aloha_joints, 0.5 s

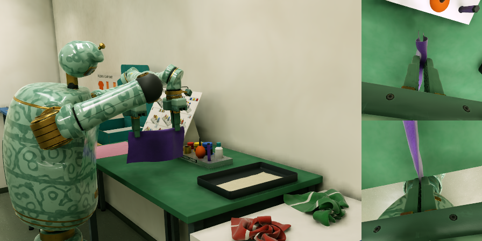R joints 121 -8 -83 102 -106 109 44, 309 108 1016, 0 0 -100, 52 -85 0, 2. L joints 116 46 -86 113 146 -123 -37, 461 192 1016, 1 0 -100, 53 -85 1, 9. Torso joints 236. Base. Camera 482 -1464 1336, 0 98 -17, 100 -1 -5
[2.023, 0.800, -1.494, 1.971, 2.553, -2.141, -0.641, 0.09, 2.119, -0.131, -1.456, 1.787, -1.847, 1.901, 0.776, 0.02, 0.236, 0.000, 0.000, 0.000]

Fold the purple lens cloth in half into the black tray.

[2.022, 0.801, -1.494, 1.970, 2.552, -2.141, -0.642, 0.04, 2.118, -0.131, -1.456, 1.786, -1.847, 1.901, 0.775, 0.00, 0.236, 0.056, -0.060, 0.000]
